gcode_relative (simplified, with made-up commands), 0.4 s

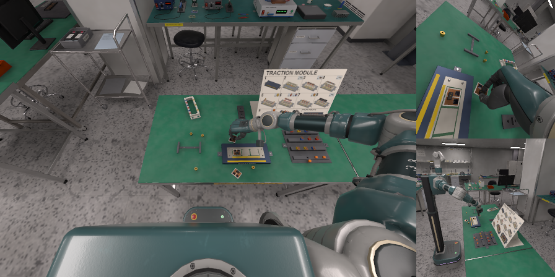R 482 -139 66, 6 4 -100, 34 94 6, 0, tips 15 34 124, 16 56 125, 7 44 71, -10 41 63, -21 39 57. Base. Head 0 60. Camera 120 -5 689, 50 0 -87, 0 -100 0

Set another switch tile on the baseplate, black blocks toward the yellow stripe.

G91 G1 X-9.1 Y-9.0 Z0.1 A-0.2 B-0.1 C-9.0 S0.0
